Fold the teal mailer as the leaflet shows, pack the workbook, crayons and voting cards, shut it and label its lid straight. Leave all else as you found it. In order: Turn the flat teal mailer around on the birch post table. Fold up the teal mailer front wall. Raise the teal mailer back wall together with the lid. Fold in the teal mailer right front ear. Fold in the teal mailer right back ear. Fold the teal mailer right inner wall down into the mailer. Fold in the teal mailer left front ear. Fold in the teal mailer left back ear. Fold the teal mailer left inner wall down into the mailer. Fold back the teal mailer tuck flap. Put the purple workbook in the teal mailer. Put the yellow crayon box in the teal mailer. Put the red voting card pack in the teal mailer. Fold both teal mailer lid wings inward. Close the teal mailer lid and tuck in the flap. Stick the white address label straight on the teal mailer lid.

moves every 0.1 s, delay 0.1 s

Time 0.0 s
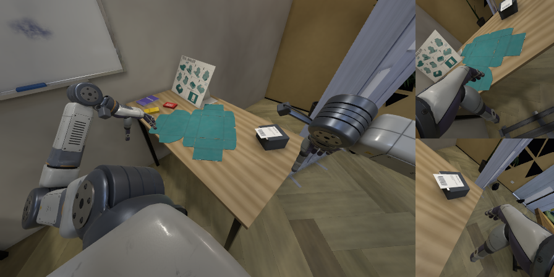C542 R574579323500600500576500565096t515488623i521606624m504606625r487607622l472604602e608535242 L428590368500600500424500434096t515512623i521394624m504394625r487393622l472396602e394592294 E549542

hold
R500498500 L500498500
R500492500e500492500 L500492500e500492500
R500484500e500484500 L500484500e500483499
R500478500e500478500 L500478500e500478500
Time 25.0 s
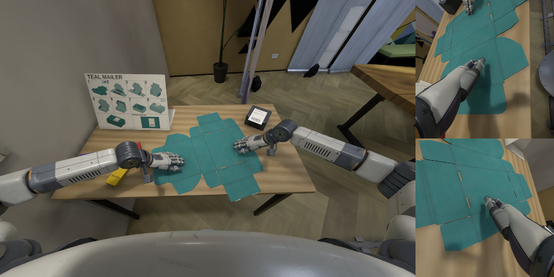C551 R557647347518598491416520551030t555604574i527644597m502653602r482645597l460623585e623578282 L448647323485598488423481439030t555396575i527357597m509347602r483355597l460377585e369575273 E500552

R499500502m508483514 Lm485512511
R498498503 Lm486513511
R499497502496499496500m504486511
R500495501m502487509
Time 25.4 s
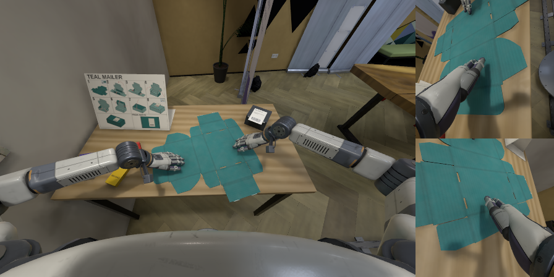C551 R556645348520597489416522550025t555604574i527644597m509644610r482645597l460623585e622577284 L448647323484598489423481439030t555396575i527357597m503346601r483355597l460377585e369575273 E500552

R500491501m502492506 Lm491514512
R500486501
R496487508m497506496 Lm493514513
R491493518499501499500m494510493
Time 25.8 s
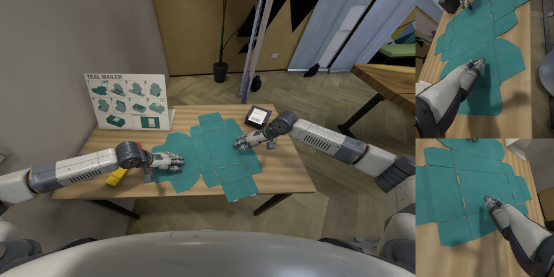C552 R557640348522597487417525549021t555604574i527644597m511636617r482645597l460623585e622576285 L448647323484598488423480439030t555396575i527357597m501346601r483355597l460377585e369575273 E500552

R486498529499502499500m494510492 Lm494514513
R482500537500502500500m497510491
R480499541500502500500m499509491 Lm495514514
R479499541500503500500
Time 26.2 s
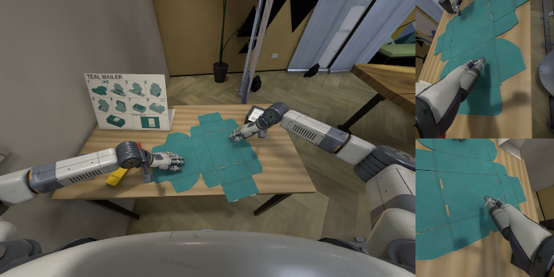C552 R550638363522597486418526551029t555604574i527644597m505651605r482645597l460623585e611578296 L448647323484598488423480439030t555396575i527357597m502346601r483355597l460377585e369575273 E500552

R479499542500503500500e467499529 Lm495515514
R480501541500503500500e465497528 Lm495514514
R481505539 Lm495514513
R484514533501502499500 Lm496514513
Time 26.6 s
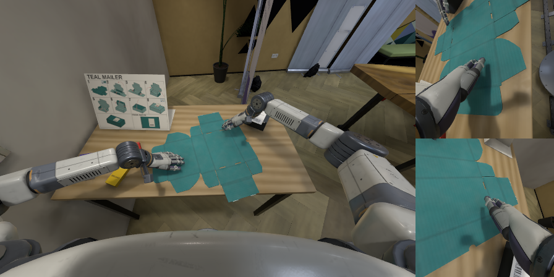C552 R541639379521597485420526554030t555604574i527644597m505653602r482645597l460623585e596578308 L448648323484598489423480439030t555396575i527357597m503346601r483355597l460377585e369575273 E500552

R490518522 Lm496515513
R496518510
R501517502
R504516498 Lm495515514
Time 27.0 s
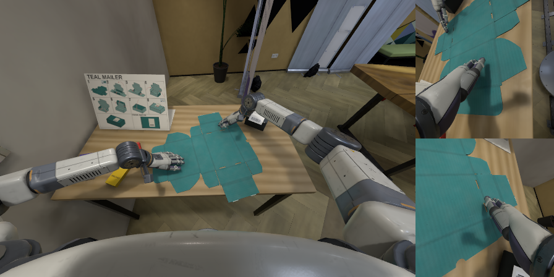C552 R539645385521597485421526556030t555604574i527644597m505654601r482645597l460623585e588580311 L448648323484598489424480439030t555396575i527357597m504346601r483355597l460377585e369575273 E500552

R505516498 L495506499
R505518497 L495503500
R503517498m498496505 L496502501
Ri500500499r500500499 L496504501
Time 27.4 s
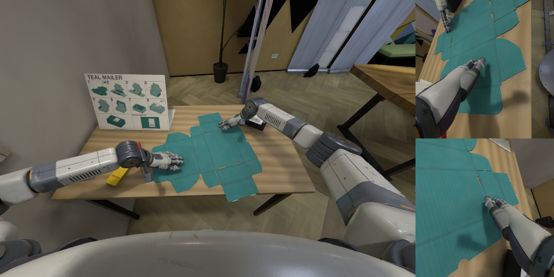C551 R540648385519598488420522556033t555604574i527644596m506659595r482646597l460623585e590582310 L448647323483598488424479438029t555396575i527357597m503348603r483355597l460377585e369575274 E500552

Lm498513513
Ri500499501m497493508r500499502 Lm498513512
Rm497492510r500499502 Lm499513512
R501510495m497492511r501498503 L497506497
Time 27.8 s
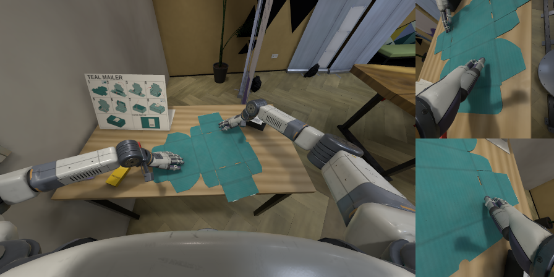C551 R540649385517598490420520557033t555604574i527645595m506659594r482646596l460623585e591583309 L448647323483598487424478438029t555396575i527357597m502348603r483355597l460377585e369575274 E500552

R503510489i500498503m497491511r501498502 L498506491m499512511
R505511480m498490512r501498502 L500506482m500512511
R508511471m500487515r501499500 L502505473
R513511467i501499501m500489514r502500500 L505505470m502512511
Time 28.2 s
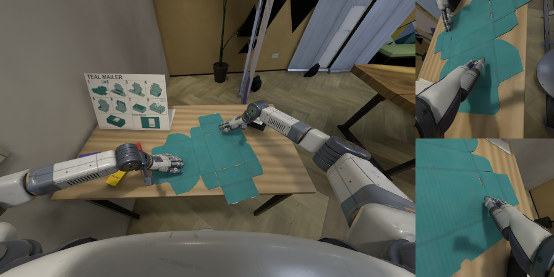C552 R541649378517598490420520557033t555604574i526644596m502659595r481645598l460623585e598584304 L449647316483598487425478437029t555396575i527357597m498348603r483355597l460377585e368575271 E500552

R517511467m501488515e521498487 L507505473m503511511
R521511473m501485517r502500499e520496487 L504505487m505511510
R526511479i500498502m502482519r501500499e517496488 L498506505m506510510
R529511481r501500499 L495506517m506509509
